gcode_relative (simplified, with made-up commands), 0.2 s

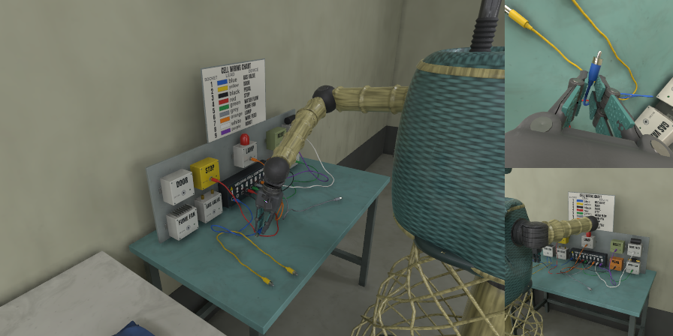R 575 179 114, 20 11 -97, 95 23 22, 14. Base. Camera -26 971 775, 58 -71 -40, -79 -61 -3

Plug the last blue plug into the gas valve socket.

G91 G1 X15.3 Y11.3 Z4.3 A0.0 B-1.6 C-14.6 S0.0
